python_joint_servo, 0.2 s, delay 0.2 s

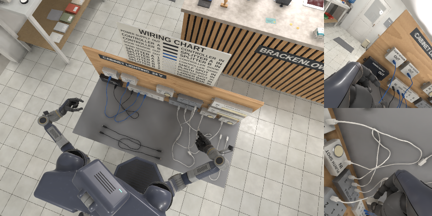R joints 48 27 -2 91 59 -111 110, 482 -330 177, 64 77 0, -1 1 -100, 0, tips 15 36 123, 16 57 125, 6 45 63, -10 43 56, -22 42 51. L joints 86 29 -24 70 96 -96 2, 401 446 180, 34 -93 -14, -94 -34 0, 19, tips 15 -23 124, 15 -71 125, 7 -43 74, -10 -40 66, -22 -39 59. Torso joints 669. Base. Camera 179 -188 1402, 30 10 -95, 34 -94 0
right.servo_j([0.834, 0.471, -0.032, 1.589, 1.036, -1.938, 1.928])
right.gripper.move(0.000)
right.move_thumb(0.015, 0.036, 0.123)
right.move_index(0.016, 0.057, 0.125)
right.move_middle(0.006, 0.045, 0.063)
right.move_ring(-0.010, 0.043, 0.056)
right.move_little(-0.022, 0.042, 0.051)
left.servo_j([1.494, 0.507, -0.425, 1.228, 1.677, -1.672, 0.028])
left.gripper.move(0.019)
left.move_thumb(0.015, -0.023, 0.124)
left.move_index(0.015, -0.071, 0.125)
left.move_middle(0.007, -0.043, 0.074)
left.move_ring(-0.010, -0.040, 0.066)
left.move_little(-0.022, -0.039, 0.059)
torso.move(0.669)
base.move(0.000, 0.000, 0.000)

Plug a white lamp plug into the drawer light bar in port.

right.servo_j([0.774, 0.733, -0.043, 1.188, 0.999, -1.825, 1.857])
right.move_thumb(0.018, 0.060, 0.113)
right.move_index(0.021, 0.033, 0.114)
right.move_little(-0.022, 0.041, 0.051)
left.servo_j([1.495, 0.507, -0.425, 1.229, 1.677, -1.673, 0.028])
left.move_little(-0.022, -0.039, 0.058)
